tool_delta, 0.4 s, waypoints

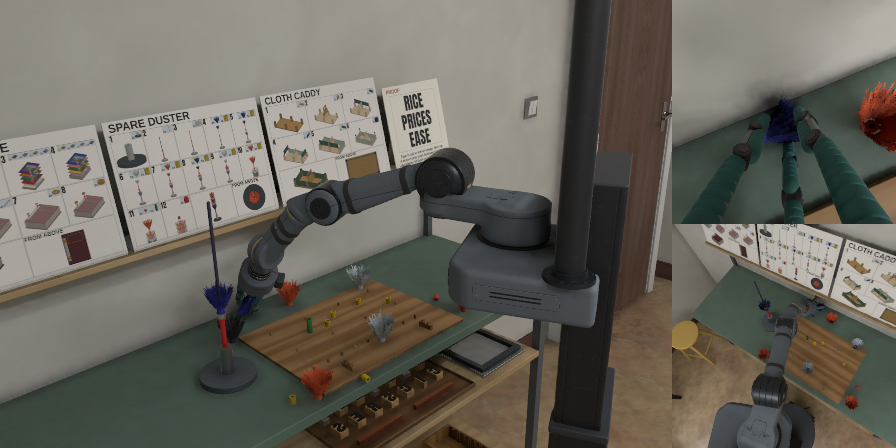R -288 854 1694, -28 77 57, 56 -35 75, 38. Base. Camera 888, -1 35 94, 100 4 0

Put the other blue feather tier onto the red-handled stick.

R499501496500500500496 B500500500
